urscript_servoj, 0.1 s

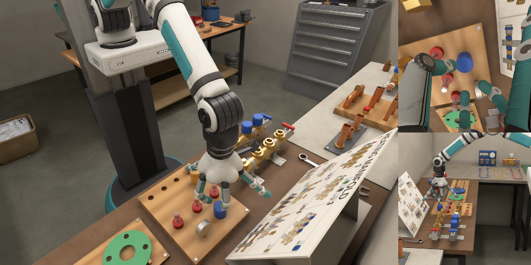R joints 6 60 70 0 49 59, 719 -66 90, 0 0 -100, 42 -91 0, 48, tips 0 -32 146, 111 -36 131, 18 26 146, -19 26 146, -111 -36 131. Torso joints 785. Base. Camera 997 -326 585, -64 47 -61, 62 78 -5
servoj([0.1014, 1.0437, 1.2285, 0.0039, 0.8621, 1.0305])
rq_move(178)
set_thumb([0.000, -0.032, 0.146])
set_index([0.111, -0.036, 0.131])
set_middle([0.018, 0.026, 0.146])
set_ring([-0.019, 0.026, 0.146])
set_little([-0.111, -0.036, 0.131])
set_torso([0.785])
set_base([0.000, 0.000, 0.0000])

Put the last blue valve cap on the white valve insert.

servoj([0.1013, 1.0463, 1.2255, 0.0034, 0.8630, 1.0316])
set_index([0.113, -0.037, 0.129])
set_middle([0.018, 0.025, 0.147])
set_ring([-0.018, 0.025, 0.146])
set_little([-0.114, -0.037, 0.128])
